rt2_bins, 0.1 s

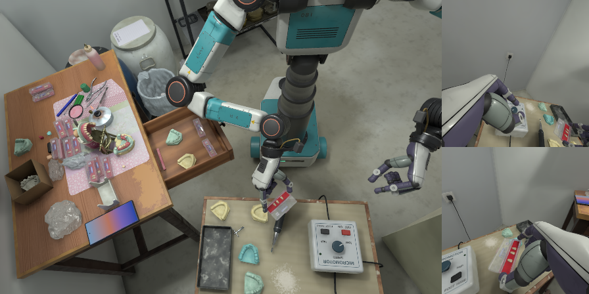R 519 -107 763, 44 43 -79, 68 -73 -2, 47, tips 17 5 122, 15 101 119, 7 33 73, -8 29 66, -17 31 59. L 509 132 875, 20 -80 -57, -96 -27 4, 2, tips 15 -33 122, 16 -63 122, 7 -36 87, -9 -31 79, -19 -33 71. Camera 757 -164 1573, -45 -14 -88, -7 99 -12

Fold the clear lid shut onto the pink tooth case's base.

0 127 146 125 128 128 143 167 128 128 128 128 128 128 128 128 128 128 128 128 128 128 128 128 135 113 131 128 124 250 128 128 128 128 128 128 128 128 128 128 128 128 128 128 128
